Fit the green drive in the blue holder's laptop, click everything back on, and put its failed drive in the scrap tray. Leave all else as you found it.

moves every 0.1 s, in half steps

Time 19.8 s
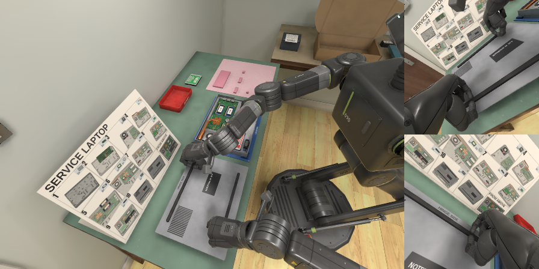C549 R484665355495600501406495535000t518535607i519555609m506545563r490542556l478542551e561623408 L508665294495600502594505465000t517465607i519445609m506455563r490457556l478458551e601620246

Rt500499500i500501500r500499500e497490499 Lt500501500i500499500
Rt500499500r500499500 Lt500502500
Rt500498500i500502500 Lt500502500i500498500
Rt500497500i500503500 Lt500503500i500498500
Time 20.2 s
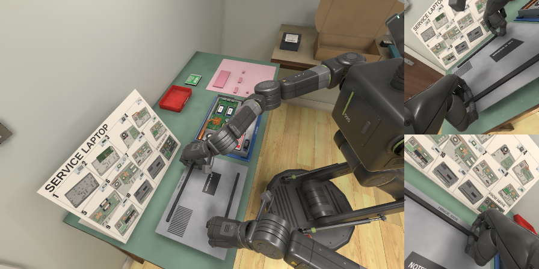C549 R484665355495600501406495535002t518534607i519557609m506545563r490542556l478542551e560622408 L508665294495600502594505465003t517467607i519444609m506455563r490457556l478458551e601620246

Rt500494500i499507500m500500502r500500501l500499501 Lt500505500i499493499m500500502r500501501l500501501
R504492502t500493500i499511499m500499506r500499502l500500503 L501492502t500507501i499490499m500501506r500501502l500500503
R504472502t500494500i499507499r500499506l500499503e497478499 L502468503t500503499i499493499r500502506l500501504
R505448504t500498500m500500506r500499504l501497504e492456507 L504442507500502500500t500500499m500500506r500501504l501502506
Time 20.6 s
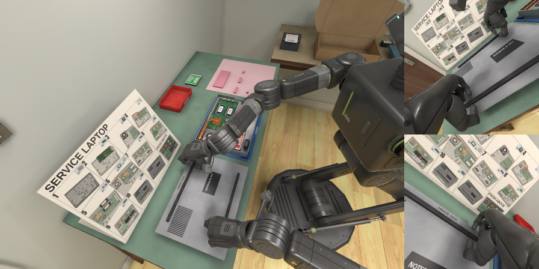C549 R484663355495600502406495535014t517526606i518566608m506544568r490541559l478541554e560620409 L508663294495600502594505465013t517473607i518434608m506456568r490459559l478459554e601619246

R517440518t500502500i500499500m500500506r500500503l501498504e487448533 L509434527500508500500m500500506r501503504
R531448537t499498500i499504500r500500502l500500502e485456562 L515446549500516500500t500497500i500503500m500500505r500501505l501501504
R546464555t499492500i499509500r500500502l500500502e487474581 L522466577498524501500t501497499i501503499
R554480566t498486504i498514504m500500501r500500502e494494589 L527486595497528499500t501490496i502510495m500500499r500499501l501500499
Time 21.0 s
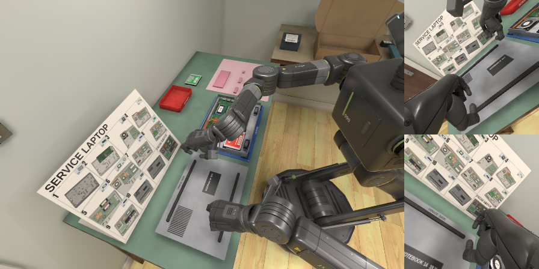C549 R490653362494600501407494535019t517523607i517571608m506543573r490540563l478539557e557611421 L510652303495600502589505456009t517471606i518436608m506456574r490460565l479461559e598616248

R561494569501500497500t498484512i498516513r500500502l501500502e499506591 L529496601499530498500t500497500i500502500m500500501r500499501l501500500
R564496574t499489512i499509511r500500502e505508592 L530498603499532498500t501494498i501507498m500500499r500499499l500500499
R566498573t499494508i500506507e511510591 L530500603499532498500t500504502i499497502m500500501r500500501l500500501
R566496573499500498500e518508587 L530496603499532498500t500503501
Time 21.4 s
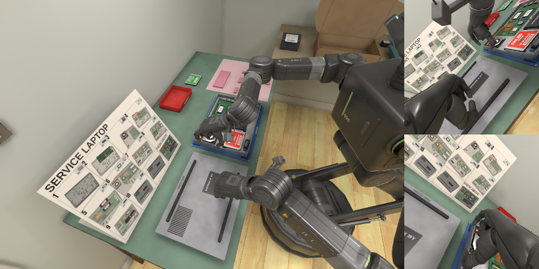C549 R502652376495600502406495535042t515507619i515586620m506543574r490540566l479539559e558613441 L516652325497600502577504436000t518465605i519442606m507457573r490460565l479461559e590617253

R566498573t500499501e520510583 L530498603499532498500
R564498574e524508581 L530498603500532500500
R564500574500500496500t500499500e529508578 L530500603499532498500
R564498574e534504578 L529496601499532498500
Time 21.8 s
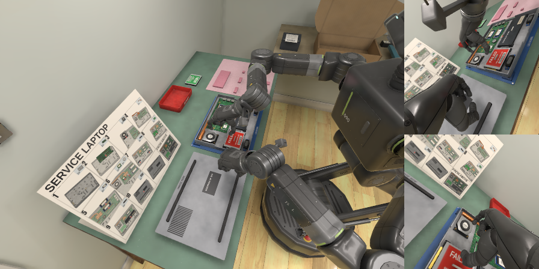C549 R516652392496600501406496535044t515507620i515588621m506543574r490540566l479539559e563614459 L522652346498600501560502420005t518468606i518438607m507457574r490460566l479461559e581618263

R564498574 L529496601500532500500
R564498574 L530500600500532500500
R563496572 L529496601498532501500
R565498571 L530498600499530498500e461496576
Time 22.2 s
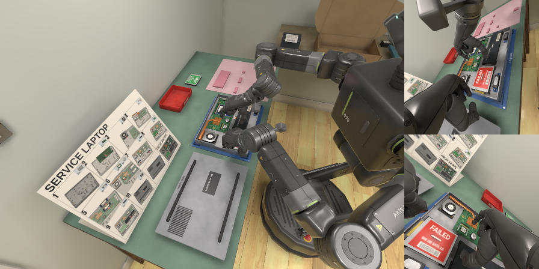C549 R529652408497600501406497535044t515506620i515588621m506543574r490540566l479539559e572615475 L528652368499600501539501408006t518468606i518438607m507457574r490460566l479461559e571619277

R564498570 L530498600499530498500e463494579
R560500567499500498500 L527500595500530500500e468500581
R552512558 L522518573500524500500e479512563
R541516543501500497500 L513530546500516500500
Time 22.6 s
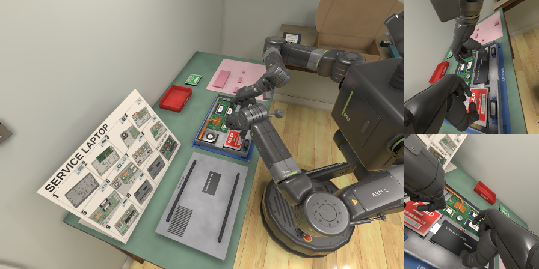C549 R541653422497600500406497535044t515506620i515588621m506543574r490540566l479539559e585615489 L533654388500600500519500402006t518468606i518438607m507457574r490460566l479461559e564619293

R525512523 L507524519
L504506502
hold
hold
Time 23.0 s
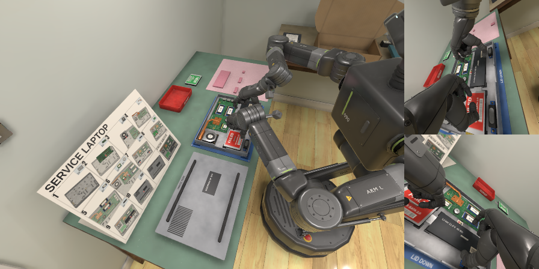C549 R544655425498600501406498535044t515506620i515588621m506543574r490540566l479539559e588615492 L534657390500600500516500401006t518468606i518438607m507457574r490460566l479461559e564621295

R500520500 L503516501
R501540502 L501532502
R501540502500502500500 L501536502
R502524499 L500528500
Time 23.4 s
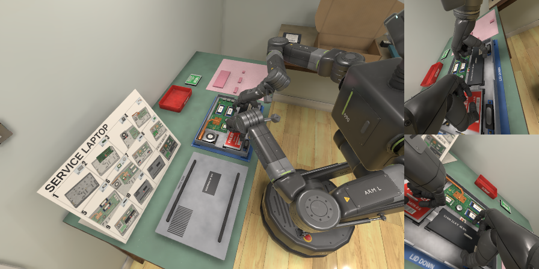C549 R544661426499600501406498535044t515506620i515588621m506543574r490540566l479539559e589618493 L533662391500600500516500401006t518468606i518438607m507457574r490460566l479461559e564624295

R502516496 L503522498
R502516496t500502498i500497496 L502516496
R503512498t500505492i500495493e502502499 L502510499
R503514498t501506492i500495492 L502512499
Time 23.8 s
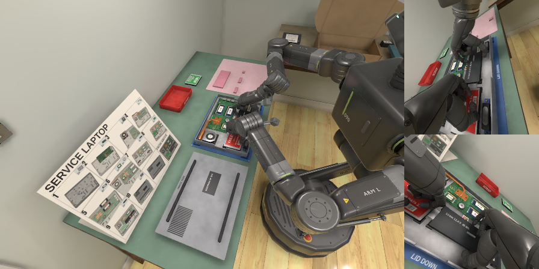C549 R544664425499600500407499535041t514508617i515584617m506543574r490540566l479539559e589619493 L534666391500600500516500401005t518468606i518439607m507457574r490460566l479461559e565626295

R502512499501500502500t501505492i500496492 L502516499i500500501
R503508498t501505493i500501502 L501518497t500500501i500499502
Rt501507500i501492500 Lt500498500i500501501
Rt502522498i503476494m500500498r500500498l500500498 L502518496t500494499i500504500m500500497r500500497l500500498
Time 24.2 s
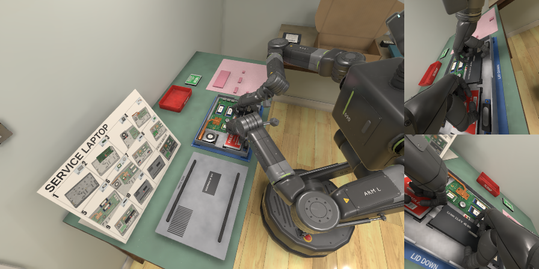C549 R544666425498600501407498535035t515513610i515582613m506543574r490540566l479539559e590620493 L533666391499600501517501401004t518467605i519440606m507457574r490460566l479461559e565626296

Rt504536490i506463483m500500497r500500497 Lt501491497i501507498
Rt505540485i507461480m500500497r500500497l501500497 Lt501494498i501505499m500500497r500500497l501500497
Rm500500497r500500497 Lt500499500i500502501m500500497r500500497
Rt504538485m500500497r500500497l501501498 Lt500503502i499498503m500500497r500500497l501499498
